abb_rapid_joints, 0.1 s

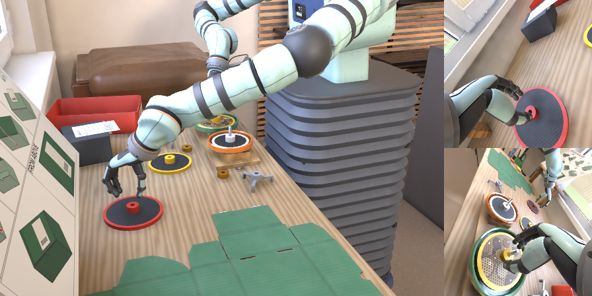R joints 53 51 -75 130 49 -67 64, 341 -56 79, 0 0 -100, 61 79 0, 35, tips 13 15 104, 20 63 106, 5 63 106. L joints 66 52 -79 58 113 -35 -13, 631 285 51, -1 0 -100, -85 52 0, 36, tips 13 -15 105, 20 -64 105, 6 -64 105. Torso joints 260. Base. Camera 671 1127 529, -25 -87 -42, -96 29 -2
T_ROB_R: MoveAbsJ [52.6,51.5,-75.4,130.2,48.7,-67.3,63.6], vmax, fine, tool0;
T_ROB_R: g_MoveTo 35.0;
T_ROB_R: Set_thumb [12.9,15.1,104.5];
T_ROB_R: Set_index [20.4,62.8,105.6];
T_ROB_R: Set_middle [5.0,62.7,105.6];
T_ROB_L: MoveAbsJ [66.4,51.7,-78.9,58.2,112.8,-34.9,-13.0], vmax, fine, tool0;
T_ROB_L: g_MoveTo 36.0;
T_ROB_L: Set_thumb [12.8,-15.2,104.5];
T_ROB_L: Set_index [20.3,-63.7,105.4];
T_ROB_L: Set_middle [5.7,-63.7,105.5];
Set_torso [260.5];
Set_base [0.0,0.0,0.0];

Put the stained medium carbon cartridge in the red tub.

T_ROB_R: MoveAbsJ [51.7,51.1,-77.0,127.4,47.0,-62.7,58.9], vmax, fine, tool0;
T_ROB_R: g_MoveTo 23.7;
T_ROB_R: Set_thumb [12.9,20.9,104.5];
T_ROB_R: Set_index [19.5,57.1,105.6];
T_ROB_R: Set_middle [5.9,56.9,105.6];
T_ROB_L: MoveAbsJ [66.4,51.7,-78.9,58.2,112.7,-34.9,-12.9], vmax, fine, tool0;
T_ROB_L: g_MoveTo 35.8;
T_ROB_L: Set_thumb [12.5,-14.7,104.5];
T_ROB_L: Set_index [20.2,-63.5,105.4];
T_ROB_L: Set_middle [5.7,-63.7,105.4];
